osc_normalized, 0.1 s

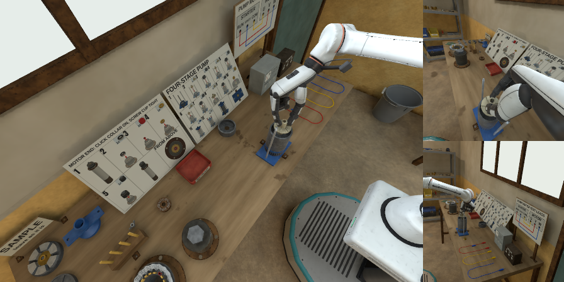R 590 36 213, -30 30 -91, 75 66 -3, 5, tips 21 47 176, 22 84 178, 9 64 88, -14 60 80, -31 60 72. Base. Camera 468 521 802, 40 -36 -84, -75 -66 -8

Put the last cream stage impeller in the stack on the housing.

[0.000, 0.000, 0.000, 0.000, 0.000, 0.000, 1.00, 0.007, -0.002, -0.001, 0.000, 0.000, 0.000, 0.000, 0.000, 0.000, 0.000, 0.000, 0.000, 0.000, 0.000, 0.000, 0.000, 0.000, 0.000]
